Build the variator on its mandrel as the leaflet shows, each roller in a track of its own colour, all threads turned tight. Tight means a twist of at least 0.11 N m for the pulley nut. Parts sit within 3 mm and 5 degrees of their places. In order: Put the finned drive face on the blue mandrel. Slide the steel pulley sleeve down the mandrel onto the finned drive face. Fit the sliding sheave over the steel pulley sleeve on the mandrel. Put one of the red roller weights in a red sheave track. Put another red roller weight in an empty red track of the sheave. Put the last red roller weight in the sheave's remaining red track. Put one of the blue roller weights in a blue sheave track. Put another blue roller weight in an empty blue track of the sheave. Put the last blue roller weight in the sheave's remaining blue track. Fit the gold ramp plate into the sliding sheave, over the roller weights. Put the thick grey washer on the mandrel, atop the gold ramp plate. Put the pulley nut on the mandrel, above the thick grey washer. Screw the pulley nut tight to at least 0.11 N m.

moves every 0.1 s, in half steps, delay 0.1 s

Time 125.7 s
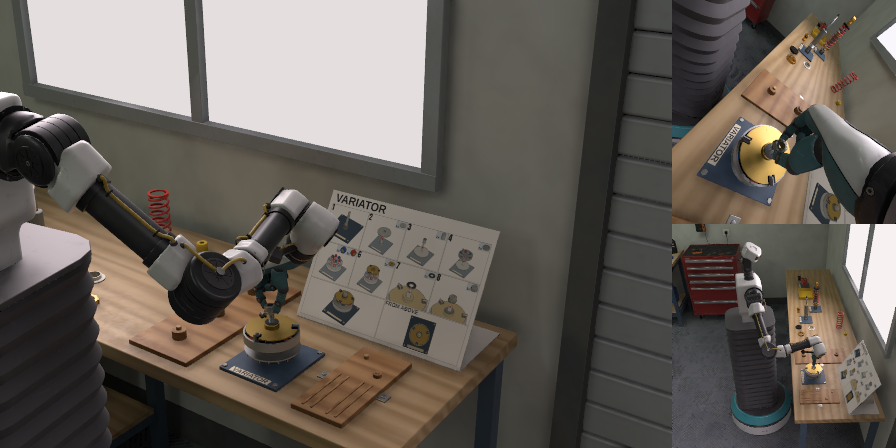C523 R466721664499600500418499558007t516533624i515564626m507545563r490543556l478541551e443670588

R497520500
R497518500
R497520500
R500518500499506498500t502523492
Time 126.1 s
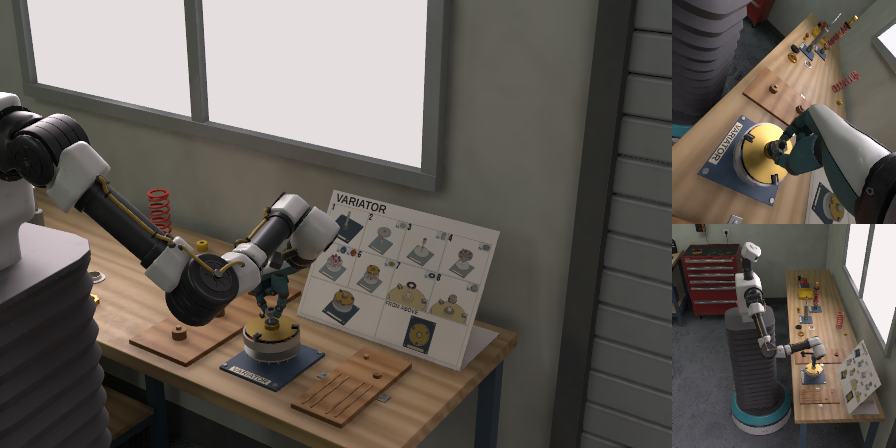C523 R466722664500600501418499558007t516532625i515562625m507545563r490543556l478541551e443671589

R503518500499542498500
R502504499499580498500
R499500496499598498500
R499500496500594500500
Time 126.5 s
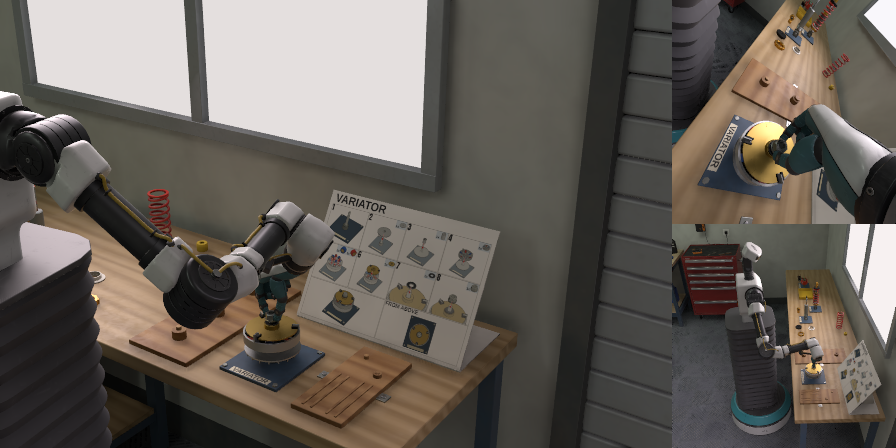C523 R466725665500600500442500582007t515533624i515564625m507545563r490543556l478541551e443665577

R499500498500588500500
R498500501500584500500t503520493
R498500501500582497500
R497498500500582497500
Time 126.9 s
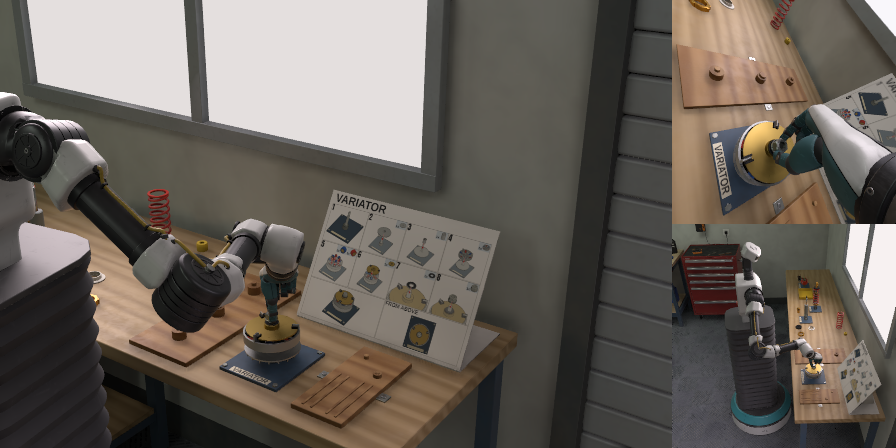C523 R466725665499600500497500600007t515533624i515564625m507545563r490543556l478541551e439664567

R497498500501590502500
R498500501502606506500
R500498500508618512500
R500498497517622517500
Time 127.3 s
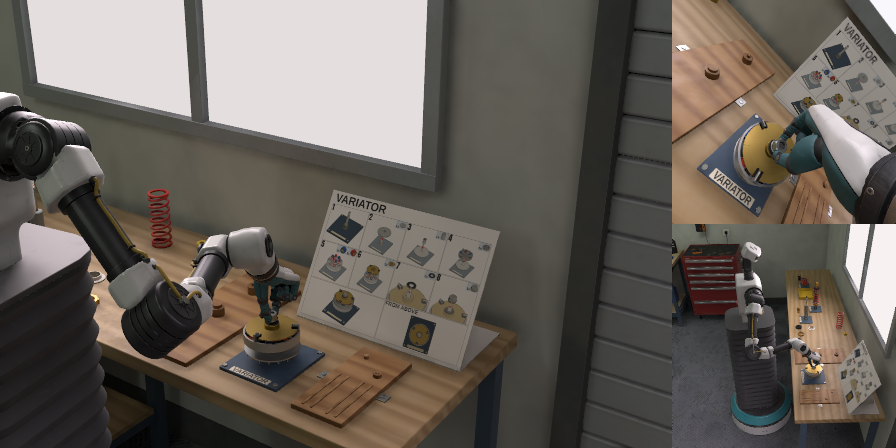C523 R466725665497600502557500582007t515533624i515564625m507545563r490543556l478541551e422680570

R499498496524624516500
R498498494528622510500
R495498494525624505500
R492498497520626498500
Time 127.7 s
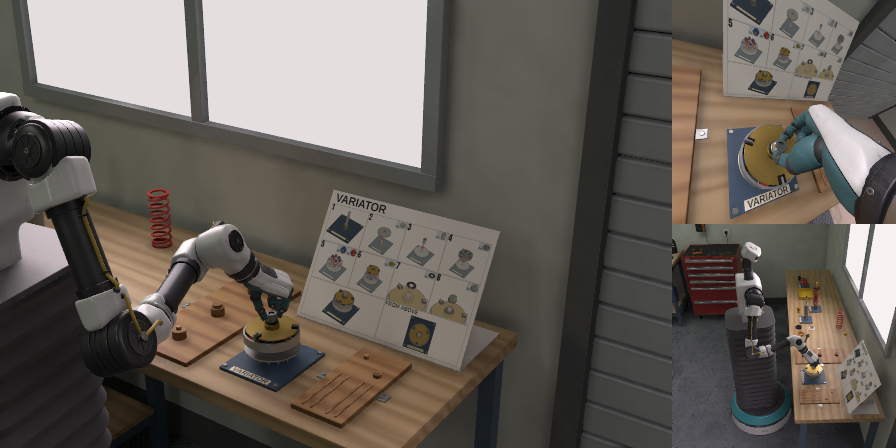C523 R466725664497597523599500513007t516532625i516563625m507545563r490543556l478541551e401694583

R492496499513606497500
R494496500506560498500
hold
R499496498
